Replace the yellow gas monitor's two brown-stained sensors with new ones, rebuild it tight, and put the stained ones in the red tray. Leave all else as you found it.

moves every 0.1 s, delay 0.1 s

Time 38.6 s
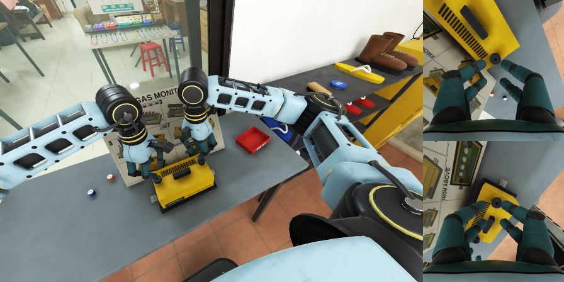C548 R492597333500600500580500440024t519480631i519520631m481520631r481480631e566558326 L457597315500600501479501402024t519520631i519480631m481480631r481520631e404551260 E473547

hold
hold
hold
hold
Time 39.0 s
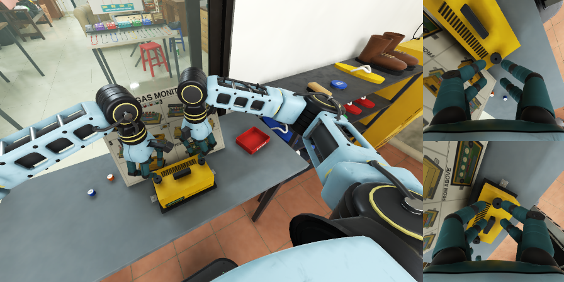C548 R492597333500600500580500440024t519480631i519520631m481520631r481480631e566558326 L457597315500600500479500402024t519520631i519480631m481480631r481520631e405551260 E473547

hold
hold
E503502
E520510
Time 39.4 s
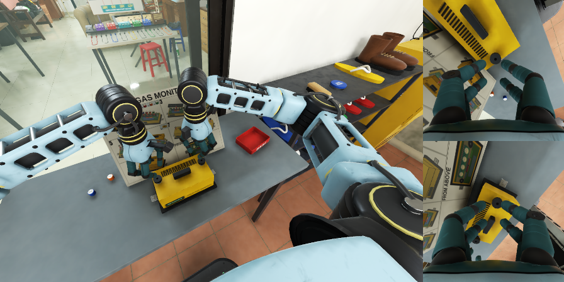C548 R492597333500600500580500440024t519480631i519520631m481520631r481480631e566558326 L457597315500600500479500402024t519520631i519480631m481480631r481520631e404551260 E473547

E544523
E564533
E563533
E544523
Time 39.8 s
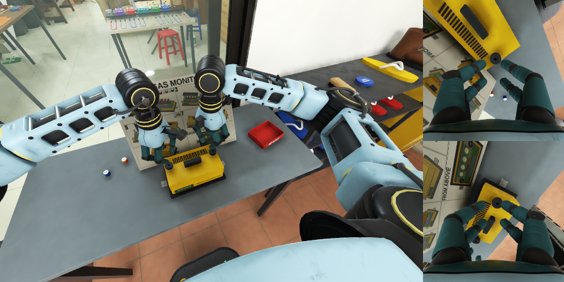C552 R506596335500600500572500430024t519480631i519520631m481520631r481480631e579557318 L469596322500600500466500406024t519520631i519480631m481480631r481520631e409549274 E480551

hold
hold
hold
hold
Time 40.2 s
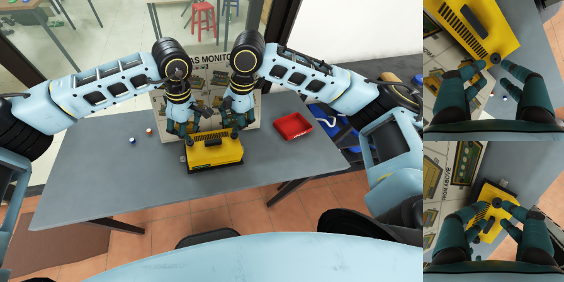C556 R521594334500600500560500420024t519480631i519520631m481520631r481480631e591555307 L483595327500600500453500412024t519520631i519480631m481480631r481520631e417548289 E489556

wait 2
R500502498500495500500t500502499i500498499m500498499r500502499 L500503498500505500500t500499500i500501500m500501500r500499500
R501506497500489500500t500506498i500492497m500491497r500508497 L501507497500511500500t500495499i500508498m500508498r500492498
R502514496500478500500t500502500i500497500m500497500r500502500 L502514495500522500500t500497500i500503500m500503500r500497500
R503521495500471500500t500505499i500492498m500492498r500507498 L503520494500530500500t500494498i500508497m500508497r500492497
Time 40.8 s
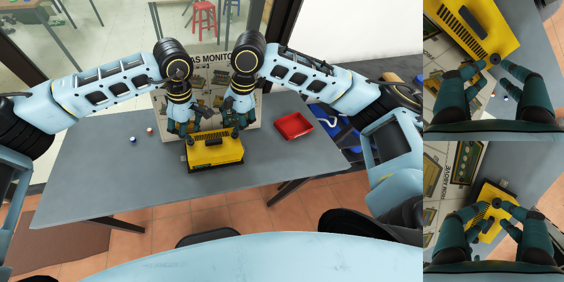C556 R522595334500600500564500423020t519482631i519518630m481518631r481482630e591556306 L483595327500600500448500414021t519519631i519481631m481481631r481519631e417548289 E489556

R502525495500471500500t500498501i500502501m500502501r500497501 L503524494500530500500t500501500i500499500m500499500r500501500
R502525496500477500500t500499501i500502501r500498501 L502525495500524500500t500501501i500498501m500498501r500502501
R501521497501486500500t500498501 L501521496500515500500
R500516498501493500500r500499501 L500517497
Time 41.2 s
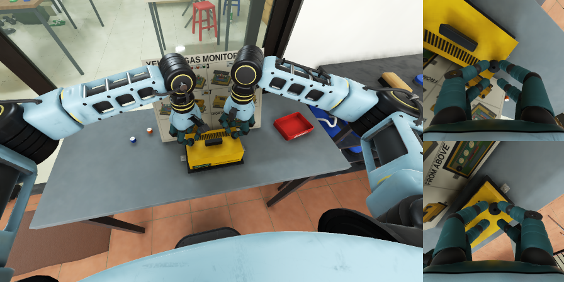C556 R523603333500600500584500446016t519484631i519515630m481515630r481484630e593558305 L484603326500600500424500435015t519516630i519485630m481485630r481515630e417551289 E489556

R500510499 L500511499
R500507499500499500500 L499507499
L499504499
hold
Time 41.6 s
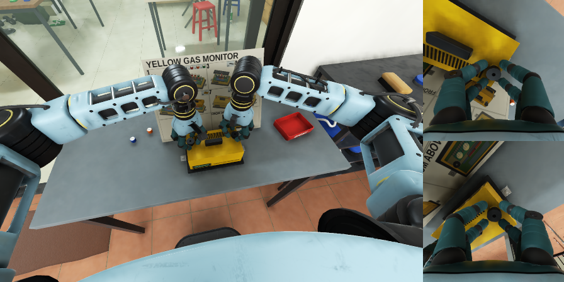C556 R523607333500600500588500452018t519483631i519517631m481517631r481483631e593560304 L485608325500600500420500440018t519517631i519483631m481483631r481517631e417553289 E489556

hold
L500499499
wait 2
R499500499500501500500t500503499i500497499m500497499r500503499 L500499499500499500500t500494500i500505500m500505500r500495500
R499500499500502500500t500508497i500489496m500490496r500511496 L499499499500498500500
R499500499500506500500t500503499i500495499m500496499r500505499 L499499499500495500500t500494500i500505500m500505500r500495500
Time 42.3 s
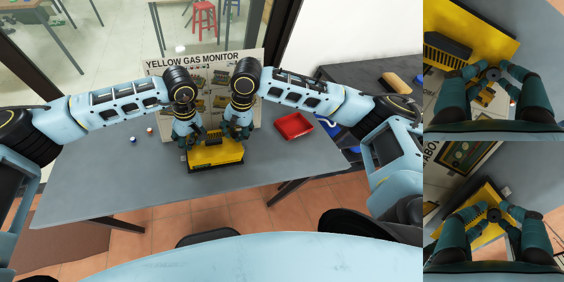C556 R523608333500600500588500452017t519483631i519517631m481516631r481483631e593560304 L485608325500600500420500440017t519516631i519483631m481483631r481517631e417554289 E489556

R500499499500510500500t500507497i500489496m500489496r500511496 L499500499500490500500t500494500i500505500m500505500r500495500
R500499499500519500500t500497502i500504502m500503502r500496502 L500500499500481500500t500494500i500505500m500505500r500495500
R500499499500529500500i500505502m500504502r500495502 L500500499500471500500t500494500i500505500m500505500r500495500
R499499499501545500500m500506503r500493503 L500499499500455500500i500505500m500505500r500495500
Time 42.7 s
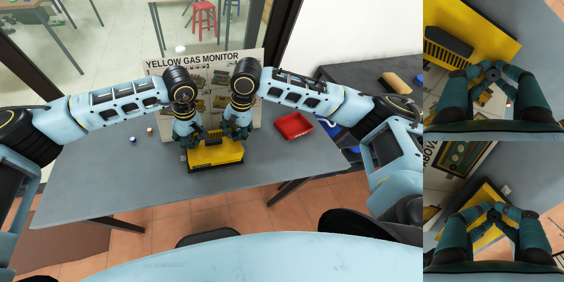C556 R523608333500600500582500443002t519490629i519508628m481510629r481491629e593560304 L485608325500600500427500432003t519508632i519490631m481489631r481510631e417554289 E489556

R499499499501560500500r500495502 L499499499500440500500i500505500m500505500r500495500
R499500499500571500500m500501500r500498501e499503500 L499499498500430500500t500491496i500512495m500512495r500489495
R500500499500575500500 L500499498501426500500t500482490i500523487m500523487r500478487
R500499499500576500500 L500499499501425500500t500476486i500530479m500531479r500471480
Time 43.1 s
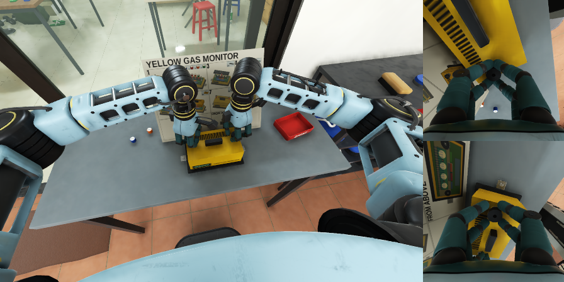C556 R523608333500600500534500406013t519485631i519514631m481516632r481485631e593562304 L485608325500600500479500402000t519506632i519493632m481493632r481506631e417555289 E489556

R500499499500576500500 L500499499501424500500
R499499498500576500500 L500499499500424500500r500473481
R499500498500576500500 L500499499500424500500
R499499499500576500500 L500499499500424500500
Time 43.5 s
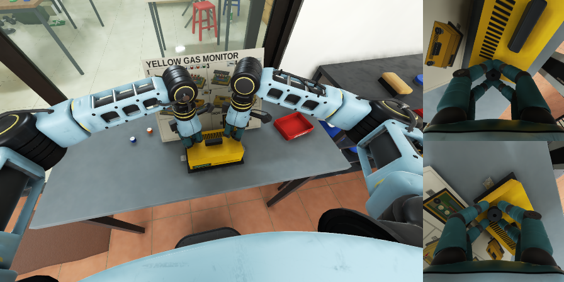C556 R523608333500600500449500414013t519485631i519515631m481515631r481484631e593563303 L485608325500600500561500421000t519504631i519495631m481494631r481504630e418556288 E489556

R500500499500576500500 L499499499501424500500
R500499499500576500500e498506499 L499499499501424500500
R500500499500576500500 L499499499500424500500e503510499
R499499499500576500500 L500499499500424500500r500475483
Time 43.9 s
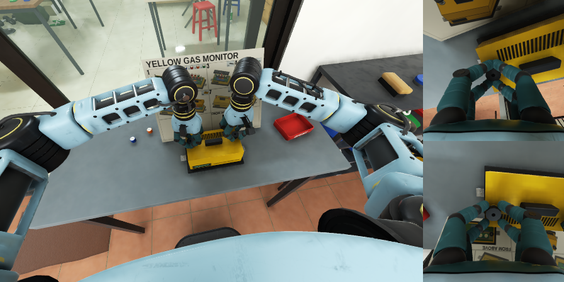C556 R523608333500600500401500484013t519485631i519515631m481515631r481484631e592566303 L485608325500600500600500497000t519504631i519495631m481495630r481502629e418558288 E489556

R499500499500576500500 L500499499500425500500t500479487
R499500498500576500500 L500499499500425500500
R500499498500576500500e500503499 L499499498500425500500
R500499498500576500500e501496501 L499499498500424500500
